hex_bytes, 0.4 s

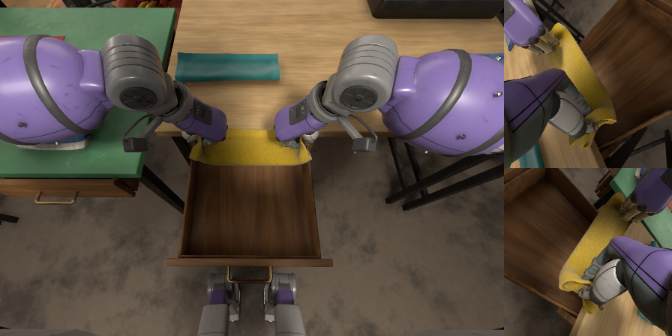R 106 423 252, 33 92 20, -94 32 7, 5, tips 15 35 125, 21 55 126, 3 54 125, -12 48 122. L -111 423 252, -33 92 21, -95 -32 -6, 5, tips 15 -32 125, 17 -53 126, 5 -53 127, -12 -47 122. Base. Head 0 66. Camera 1285, 0 91 41, 100 0 0

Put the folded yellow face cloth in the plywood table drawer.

82E8348698257ED815FFF8008008008008008008008008008008008008317E28717D78017EEFFF800800800800800800800800800800800800800800800800800
